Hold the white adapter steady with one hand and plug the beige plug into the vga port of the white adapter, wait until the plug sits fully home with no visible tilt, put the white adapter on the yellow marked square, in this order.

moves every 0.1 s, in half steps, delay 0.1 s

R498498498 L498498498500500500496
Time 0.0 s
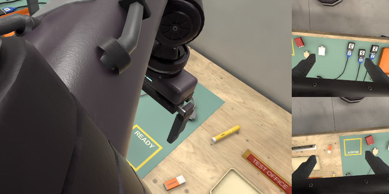C548 R510600322500600500428500570110e484525251 L432600398500600500428500570110e362525373

R496500499502496500500 L504504497
R492502501504490497497 L514512496500500500487e527498490
R487506506505478493500e492486499 L531526493500502500500e544496481
R483508511507466491497e487478496 L551538492502502500474e563508478
R478512516508456489500e494488491 L565550492502502500500e579528477
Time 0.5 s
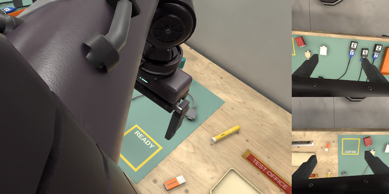C548 R508601324504600504418501557104e483522249 L440605397500600500429500570084e370525370

R475514520510448486497e502498486 L580560491500504500489
R473516521512444484500e504500485 L584564491500504498500
R471516521511444482497e504502485 L579564489502504498493
R469516521509444480500e507508491 L565558492
R469514521507444481496e514518496 L553548491
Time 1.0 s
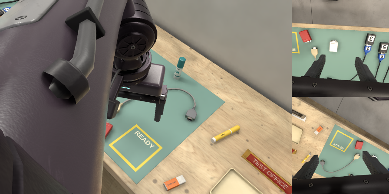C548 R501606330514597518401513508098e484522244 L462623395499600500431500572066e393540361

R469514521507446479500e514520498 L538536494500502498500
R471514523506446475500 L520524497
R469514523504446473500 L508512497
R469514523502448473495 L498502498502500500497
R471514521502452473500 L492500499502500500497
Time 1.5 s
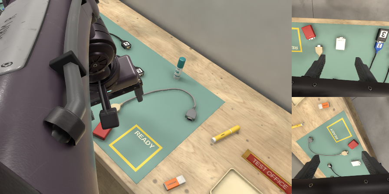C548 R494610336524592532416536459089e485524243 L469629394500600500432500573066e401548354

R475512518502458475500
R480510513503468481500 L493500497500500500497
R487506508502480488500
R492502503501490494500
R494500501502496498500
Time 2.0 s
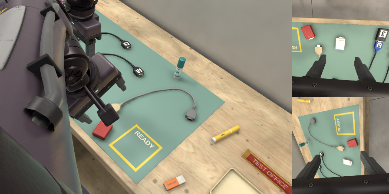C548 R490613340528587540436548440089e485524244 L469629394500600501432499573063e401548354

hold
R498498498
hold
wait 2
R496496499 L489498498
L487498496
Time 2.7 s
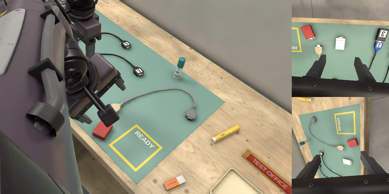C548 R489613340528587541436549440089e485524244 L468629394500600501432499573063e401548355

L487498496
hold
hold
hold
R496500499 L495500497
R496508499e503516506 L495508497e505518495
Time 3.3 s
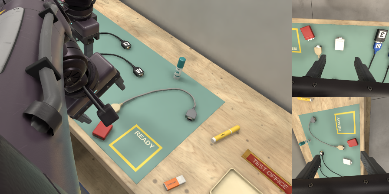C548 R489613340528587541436549440089e485524244 L468629394500600501432499573063e400547356

R496520499e503528506 L493522497e504530497
R498532500e501538506 L494534499e504544497
R498542500e501544506 L494544499e506552497
R498550500e503548508 L493550497e506556497
R498546500e503546508 L493546497e506554497
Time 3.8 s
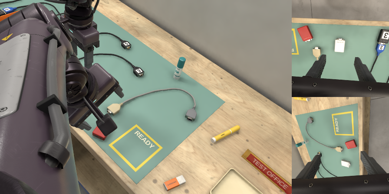C548 R489622340528587541436549440089e486534244 L468638394500600501432499573063e400557356

R498540498e501544506 L493540497e506550497
R496536499e501542504 L494538499e505548495
R496536499e501542504 L493538497e505548495
R498536498e501542504 L493538497e505550495
R498540498e501542506 L494540499e505550495
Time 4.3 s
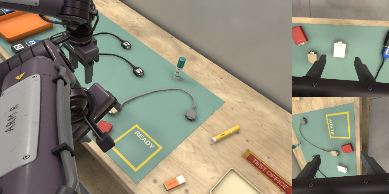C548 R489634340528587541436549440089e486546244 L468650394500600501432499573063e400568356

R498538500e501542506 L496538499e505548495
R498538500e501542506 L495538497e505548495
R498536498e501542504 L493536497e505548495
R496534499e499540504 L493534497e505548495
R496526499e498538502 L493526497e505544495
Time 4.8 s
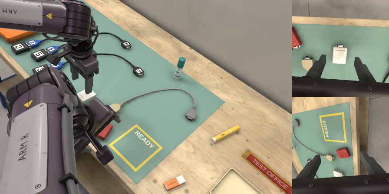C548 R489645340528587541436549440089e486557244 L468661394500600501432499573063e400579356

R498514500e498524502 L495516497e505530495
R498502500 L496504499
hold
hold
hold
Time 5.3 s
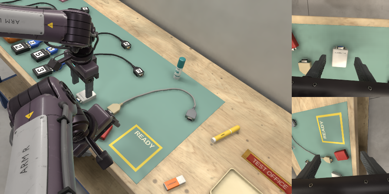C548 R489648340528587541436549440089e485559244 L468663394500600501432499573063e400582356

hold
L494510499
L494522499
L493532497
L493538497
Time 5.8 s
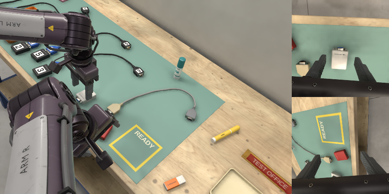C548 R489648340528587541436549440089e486559244 L468668394500600500432499573063e400584356

L496534499
L496526499
L495518497
L493512497500498498500
L494504499
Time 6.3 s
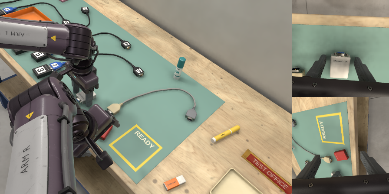C548 R489648340528587541436549440089e486559244 L468675394500600500432500573063e401589357

hold
hold
L495498497500500500460
L495498497500500500460
L493500497500500500460
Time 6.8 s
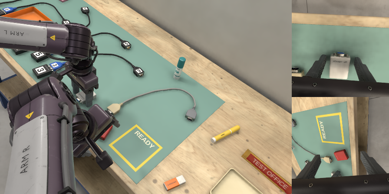C548 R489648340528587541436549440089e485559244 L468675394500600500431500573063e401589357

hold
L494498499500500500460
L494498499500500500460
L495500497500500500490
L495500497500500500490
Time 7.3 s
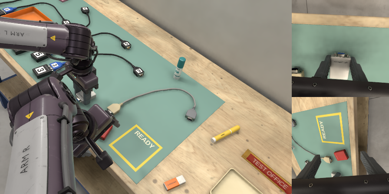C548 R489648340528587541436549440089e486559244 L468675394500600500432500573041e401589357

L493498497500500500490
hold
hold
hold
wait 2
R494500501499494496500 L496492499500504500500
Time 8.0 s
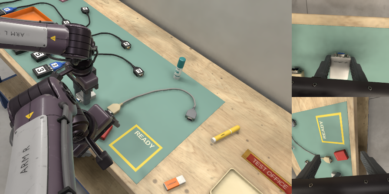C548 R489648340528587541436549440089e486559244 L468675394500600500432500573041e401589357

R491502506499486492496e506512509 L495486497500508500500
R485504510497478484500 L495476495500512498500
R482506513498470478494 L497470494500520498500
R477510518498464472500e501510520 L497470492500532500500
R475512520497460468493e504518524 L500474488500544502500
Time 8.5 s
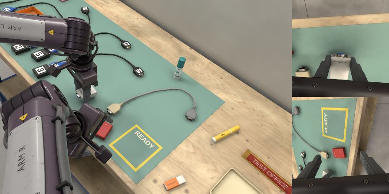C548 R485650343532583546461556427083e486561247 L468669393500600500445500584041e400584357

R475512520496458464500 L502480488500552500500e510494484
R475512520496458464497 L502486488500556500500e509502491
R473510523496460462500 L502488488500560500500e509502491
R473510523496462460497 L502490488500562500500e508502489
R473512521494462461500e492512538 L502490488500560500500e508500489
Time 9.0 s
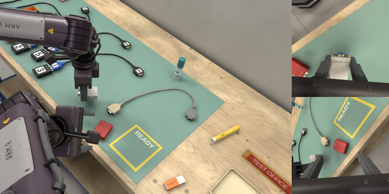C548 R479654349540572557514557419074e483560256 L470665390500600500498500600041e401581354

R473510521494464461500e498522537 L504492485500560500500e508504489
R475512520493466459500e487514547 L504494485500562500500e509504491
R473512521491466455494 L504498487500562500500e509506491
R471514523490468451500e473514561 L502498488500560500500e509508491
R470518525490468449497e475528561 L502498488500560500500e509508491
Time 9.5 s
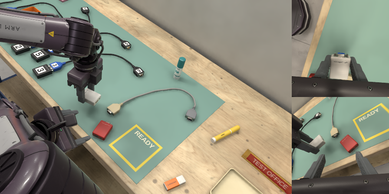C548 R472657355547559566560534427068e478563269 L472664387500600500554500584041e402580352

R471522523488468451500e467524562 L504500487500562498500e509508491
R475520520491472455500 L504500485500562500500e507508493
R480514515494480464500 L502500486500560500500e509508491
R485510508496486476500e486518527 L504500487500560500500e509508491
R492504501498494488500 L504500487500562500500e510508488
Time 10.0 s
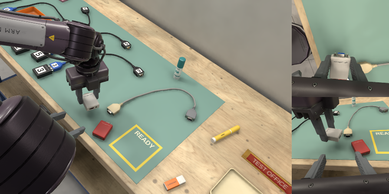C548 R466662361550546573582501443065e470568282 L474664384500600500592500539041e403579351

L506500485500562500500e509508491
L504500485500560500500e509510491
R498500498 L504500487500560498500e507508493
L504500487500562498500e507504491
L502500486500560500500e509510491
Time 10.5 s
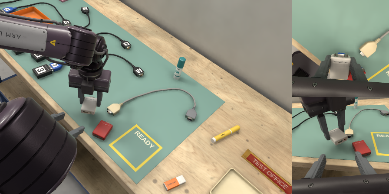C548 R466663361551545573582500443065e470569283 L477665381500600500598500480041e404579349

R498498498 L499500482500554500500e507510493
L497500480500544500500e504506497
L491500481500532500500e498500502
L487498480500520500500e495498507
L487498484500510500500e495500507
